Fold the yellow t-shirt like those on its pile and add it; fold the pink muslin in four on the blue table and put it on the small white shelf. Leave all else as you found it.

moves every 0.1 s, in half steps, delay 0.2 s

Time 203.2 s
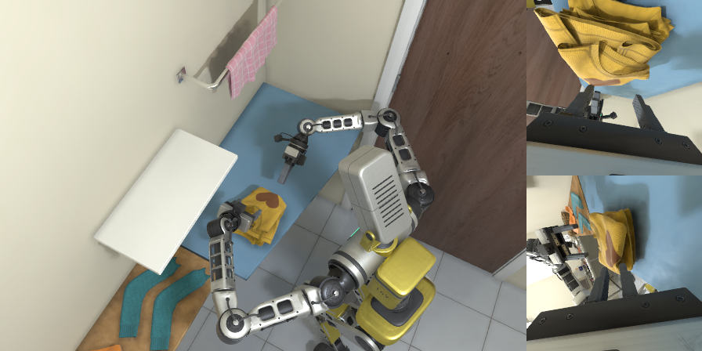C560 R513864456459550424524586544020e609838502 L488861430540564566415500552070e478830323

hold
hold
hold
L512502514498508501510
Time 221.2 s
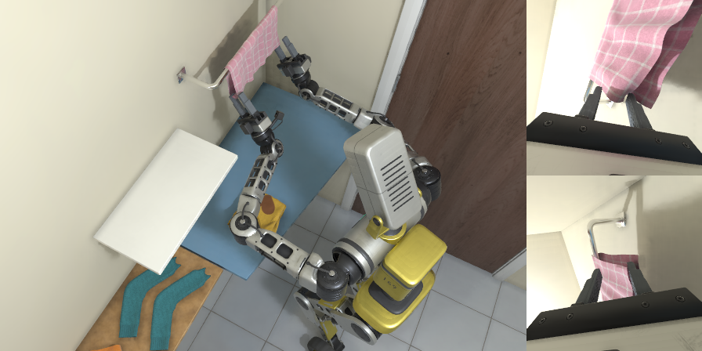C560 R512785550449422536436563544046e602841497 L478782488449426544444568548044e485826394

hold
R497500499501502502506 L496500501501500502508
R496498501502504503512 L494500502505500504514
R491498501502502503500 L491500504507500507500
R491498504502500503504 L492500505505500508504
R490496507503500505500 L489498505505500508500
R489494505 L489496505507500507500
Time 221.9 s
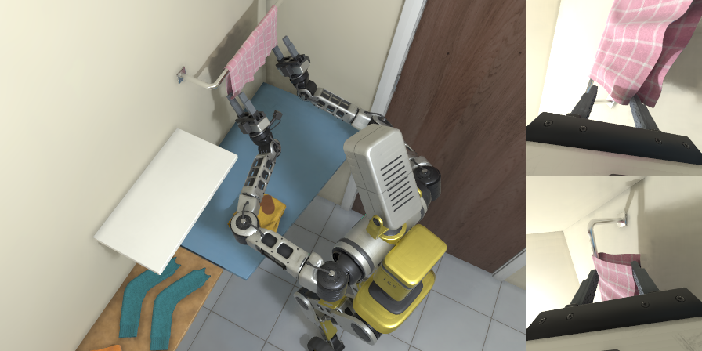C560 R511785550450421536435561546058e600841496 L477782488451424542442565550058e486826395

R489494505502500503500 L489496505506500506500
R491494504502500503500 L493496504504500507500
R494494502 L494494502
R497494502 L497494502
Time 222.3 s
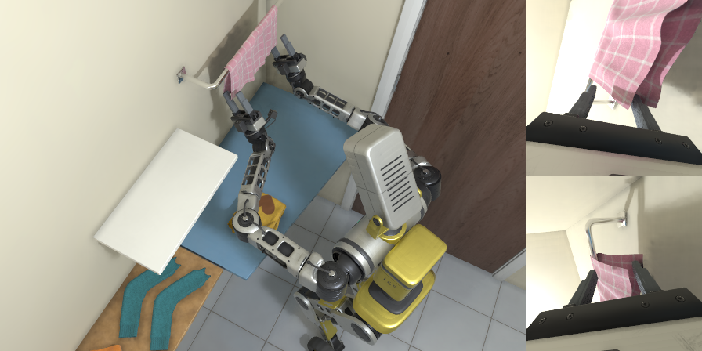C560 R509784552453419534434558547062e595838495 L474781489455419538439559553062e487826397

L498496501502500499500
hold
R500500500 L500502500500500500500
hold
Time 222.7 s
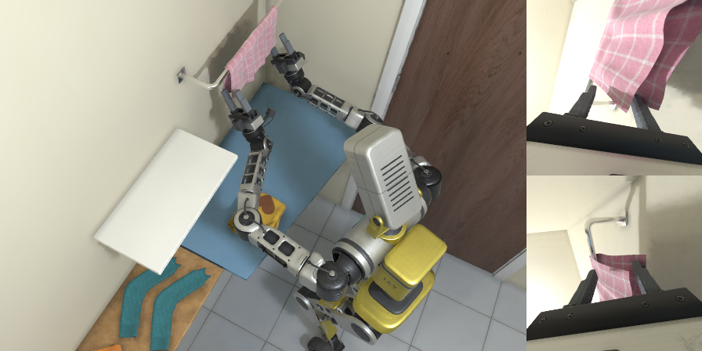C560 R508782552453418534433557547062e593836495 L473780490457418537438557554062e488826398

L500500500
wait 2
R503504498501500502496 L507502500501500502496
R508508497502500503490 L512504500502500503490
R509508496 L513506498
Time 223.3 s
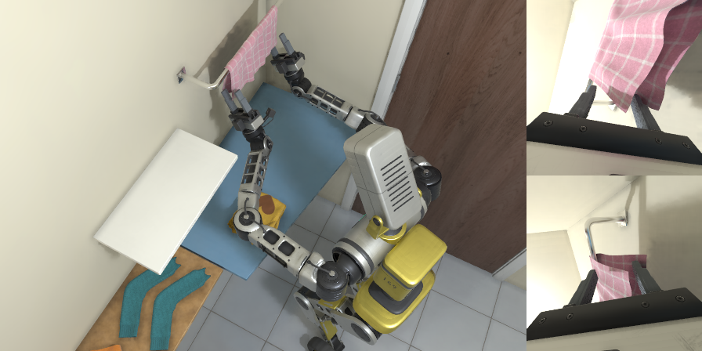C560 R508782552453418534433557547060e594836495 L474780490457418537438557554059e488826398

R511504495501500502493 L512504497500500500493
R513504494 L513504494
R514504493500500500492 L513502494500500500492
R516504492 L514502493
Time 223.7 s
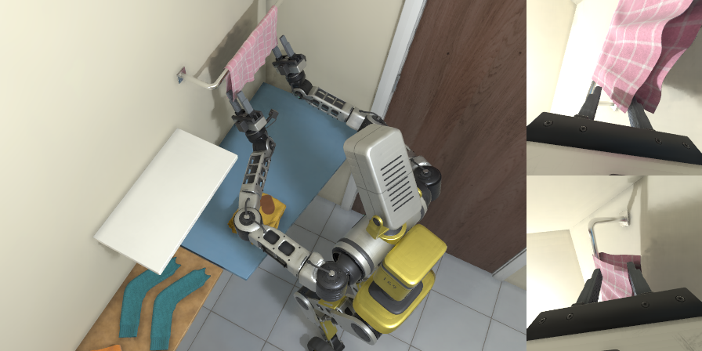C560 R510784551455417533432556548045e595838495 L476781489458417537437556554045e488826398

R519502490502500499491 L516502492500500500491
R521502491 L517502493
R519500492500500500490 L517500493500500500490
R518500491 L517500493
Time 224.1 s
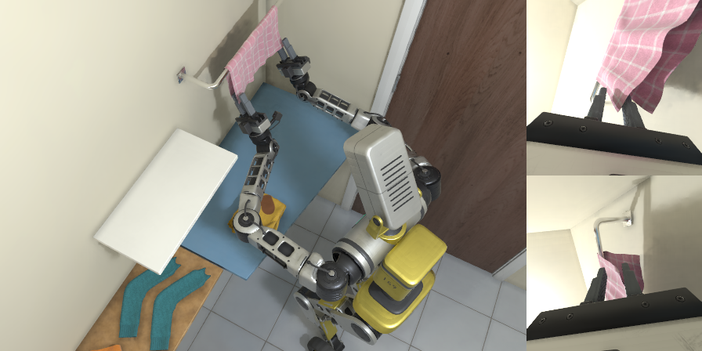C560 R514785549454417532432556548028e600841496 L480781488458417537437556554028e487827397

R518498491500500500491 L514500493502500499491
R516498495 L513498494
R511498495501500502492 L512498497501500502495
R507498496 L508500497
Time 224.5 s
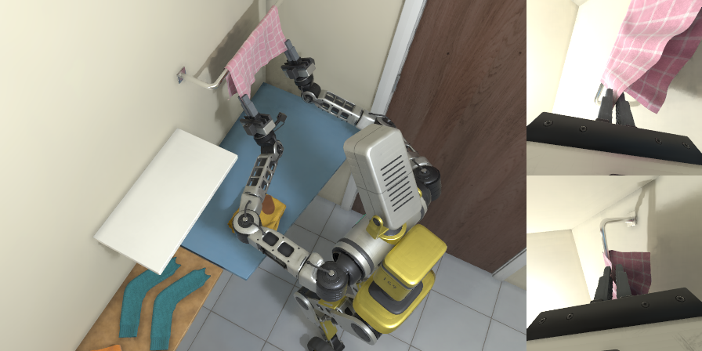C560 R517784547454417533432556548008e605844497 L483781486457417536437556554007e487828397

R505498497 L506500498
hold
hold
hold
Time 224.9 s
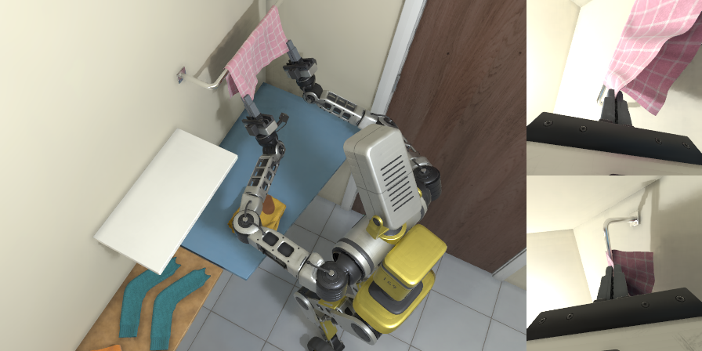C560 R519784547455417533432556548002e607844497 L485781486458417536437555554002e487828397

R500500500
R502500499499502498500 L502498499498500497500
R503496498495504496500 L507494496494500494500
R507494496493506493500 L508492495493500493500
R508492495492506491500 L510490493492500491500
R509492496491508489500 L510490493491500489500e495486496
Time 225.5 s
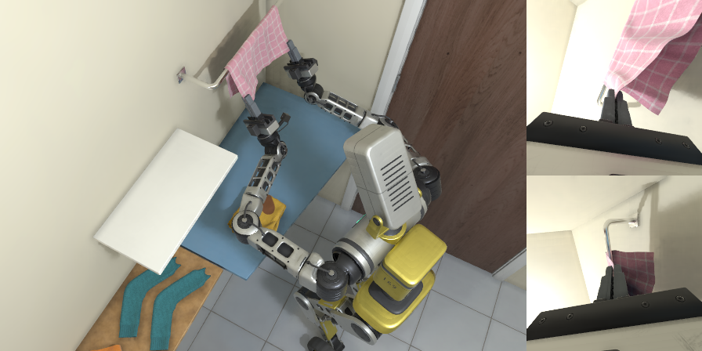C560 R519783546454419535434558548002e608845497 L486780485456419538439559553002e487828396

R508488495491508489500e504526488 L511486491492500488500e494488494
R509486492491508489500 L511484491490500488500
R510486493490510488500 L511484491488500486500
R512482492490510488500 L512480490488500486500
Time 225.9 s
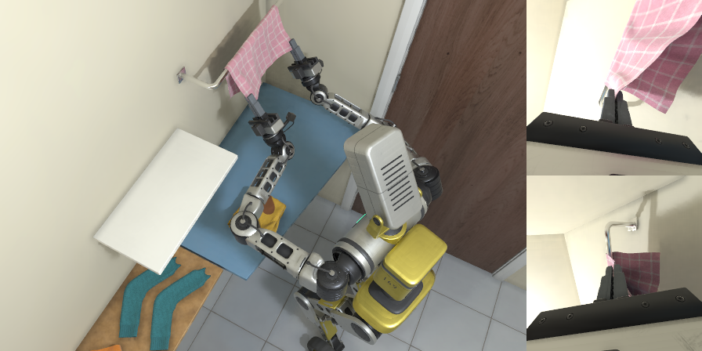C560 R521781545450425543442566547002e610849496 L488778483449425543444566549002e486826395

R513480491490510488500 L515480490487500484500
R511476491488512486500 L512478490487500484500
R510476493487512484500 L511476491487500484500
R510476493485512484500 L511474491485500484500
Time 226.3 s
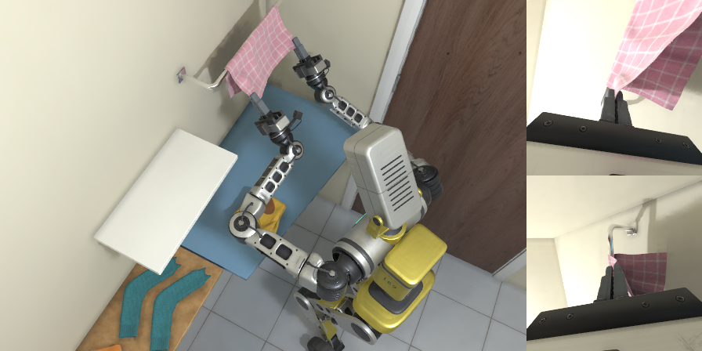C560 R524777543447433553451574545002e609854493 L491774481442436550451577542002e485824394

R510476493483512482500 L511474491485502484500
R509472492482510483500 L508472490485504484500
R507470493480508484500 L508468490483504482500
R507466493480506484500 L508466490483504482500e505462504
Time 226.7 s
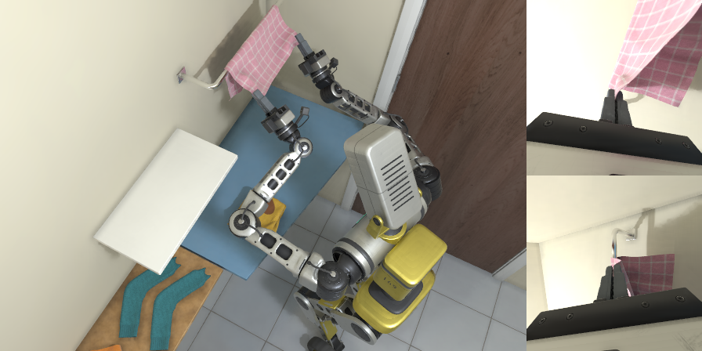C560 R526772542445446564464584540002e615844499 L493769479436449557461586534002e485820395

R506462491480506484500 L508464490485504481500
R509460492480508484500 L506462491485504481500
R509458492480508484500 L507460493483504482500
R510456493480506484500 L509458492485504484500
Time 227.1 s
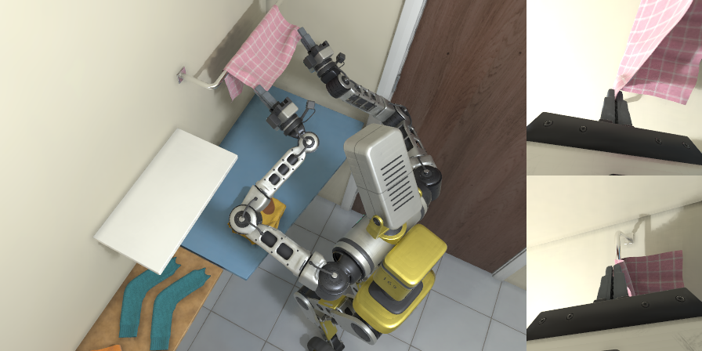C560 R528765540444460573474592531002e615832502 L494762477432463563473593525002e486813396

R510454493480504484500 L510458493485504484500
R511450495480502484500 L511456495485504484500
R512446497481498486500 L512452497485504484500
R514446496481496486500 L511450495485504484500
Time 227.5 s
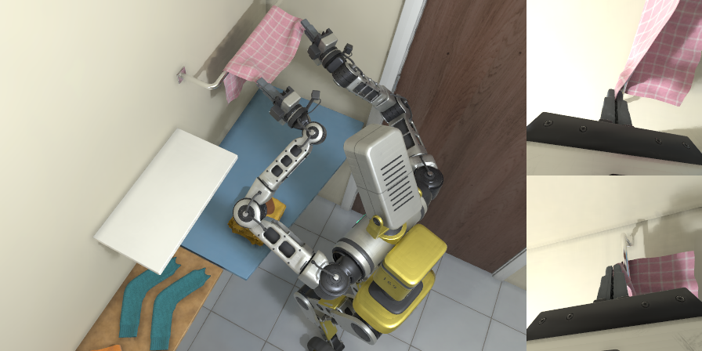C560 R530755538444480580488598516002e611819502 L496752476430481569487598513002e489804398

R515444497482496488500 L511450495486504485500
R514446500483494489500 L512452497487504487500
R516450502485494488500 L514454496488502489500
R517452501486494490500 L516456495489504490500
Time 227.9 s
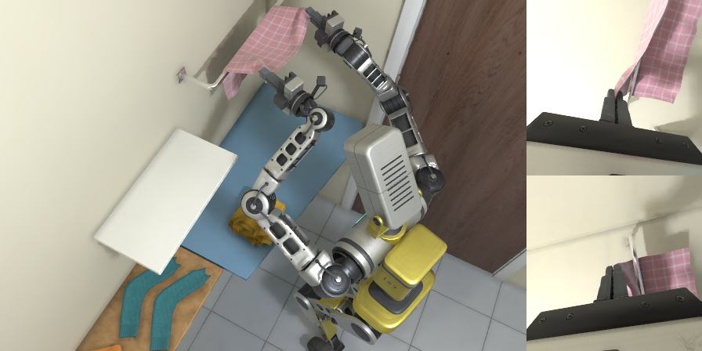C560 R532744538441494580496600504002e607805500 L498743475431495572497600503002e496794400

R518454498490492492500 L517458496492504491500
R518460498493490493500 L515462497493504493500
R520464501494492494500 L518464498494504494500
R520466501495492496500 L517466496495504496500
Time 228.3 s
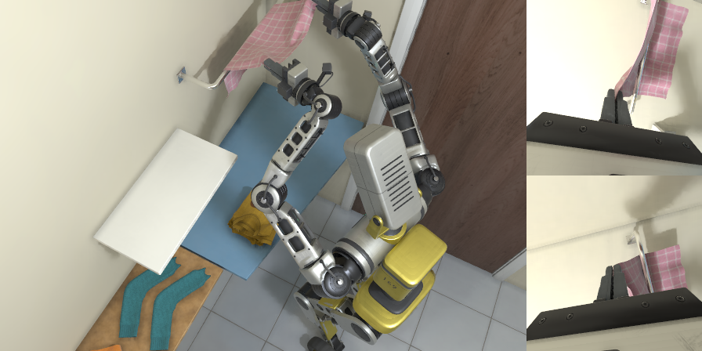C560 R536733538436508576505600494002e605793496 L502732474433508574506600494002e503783401

R519470500495492496500 L515470497495504496500
R514480500495496496500 L512478500
R506490501 L507490500499502498500
hold
